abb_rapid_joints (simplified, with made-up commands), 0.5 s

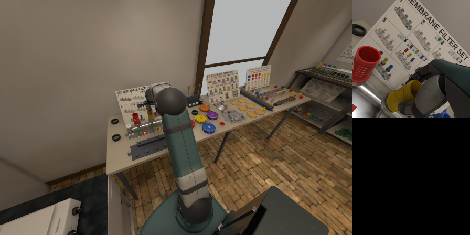R joints 15 31 88 24 0, 687 -156 154, -1 0 -100, 96 -26 0, 34, tips 15 21 124, 23 71 125, 6 71 125. Torso joints 549. Base. Head -38 41. Camera 7 121 709, 60 -47 -65, -62 -79 0
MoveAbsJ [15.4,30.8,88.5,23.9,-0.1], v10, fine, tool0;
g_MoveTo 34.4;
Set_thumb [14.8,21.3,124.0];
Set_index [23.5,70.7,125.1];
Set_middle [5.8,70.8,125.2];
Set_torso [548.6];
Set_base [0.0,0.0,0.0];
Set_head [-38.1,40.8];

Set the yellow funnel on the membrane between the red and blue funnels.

MoveAbsJ [15.2,31.4,88.9,22.9,0.0], v20, fine, tool0;
g_MoveTo 19.6;
Set_thumb [14.7,31.2,122.1];
Set_index [23.0,67.0,124.3];
Set_middle [5.7,65.1,123.5];
